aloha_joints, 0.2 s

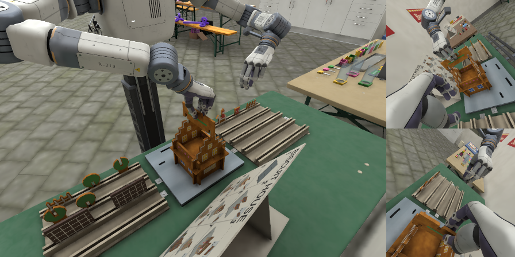R joints 86 37 -104 100 106 -42 -39, 490 -42 252, 1 1 -100, 0 100 1, 2, tips 15 36 124, 24 53 126, 6 54 125, -10 43 56, -22 42 51. L joints 32 59 -38 108 100 -59 -48, 478 199 274, 6 -21 -98, -25 94 -22, 31, tips 15 -24 124, 24 -70 125, 6 -70 126, -10 -40 66, -21 -39 59. Torso joints 840. Base. Camera 914 -356 618, -64 44 -63, 59 81 -4
[0.566, 1.032, -0.666, 1.887, 1.743, -1.036, -0.838, 0.32, 0.015, -0.024, 0.124, 0.024, -0.070, 0.125, 0.006, -0.070, 0.126, -0.010, -0.040, 0.066, -0.021, -0.039, 0.059, 1.494, 0.651, -1.817, 1.746, 1.857, -0.727, -0.678, 0.02, 0.015, 0.036, 0.124, 0.024, 0.053, 0.126, 0.006, 0.054, 0.125, -0.010, 0.043, 0.056, -0.022, 0.042, 0.051, 0.840, 0.000, 0.000, 0.000]

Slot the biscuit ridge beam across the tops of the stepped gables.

[0.565, 1.032, -0.667, 1.888, 1.742, -1.035, -0.837, 0.33, 0.015, -0.024, 0.124, 0.024, -0.071, 0.125, 0.006, -0.070, 0.126, -0.010, -0.040, 0.066, -0.022, -0.039, 0.059, 1.500, 0.657, -1.841, 1.760, 1.833, -0.684, -0.634, 0.00, 0.018, 0.053, 0.118, 0.021, 0.043, 0.122, 0.006, 0.047, 0.121, -0.010, 0.043, 0.056, -0.021, 0.041, 0.051, 0.840, 0.000, 0.000, 0.000]
